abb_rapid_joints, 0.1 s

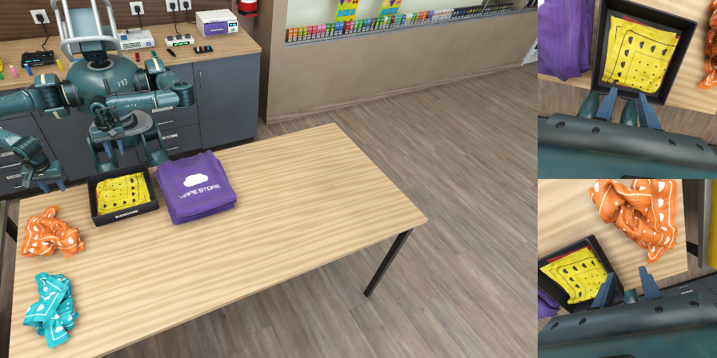R joints 117 52 -113 101 -71 89 54, 445 -267 189, -9 0 -100, -16 -99 2, 40. L joints 105 9 -89 110 99 -90 101, 334 -41 199, 11 0 -99, -1 -100 0, 35. Torso joints 353. Base. Camera 1474 47 1102, -61 34 -72, 43 90 6
T_ROB_R: MoveAbsJ [116.9,52.1,-113.4,100.6,-71.0,89.4,53.8], vmax, fine, tool0;
T_ROB_R: g_MoveTo 40.1;
T_ROB_L: MoveAbsJ [104.8,9.1,-88.5,110.0,98.9,-89.6,100.6], vmax, fine, tool0;
T_ROB_L: g_MoveTo 35.1;
Set_torso [353.2];
Set_base [0.0,0.0,0.0];

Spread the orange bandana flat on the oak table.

T_ROB_R: MoveAbsJ [117.6,56.8,-114.7,105.1,-73.2,88.2,60.6], vmax, fine, tool0;
Set_base [0.0,0.1,0.0];
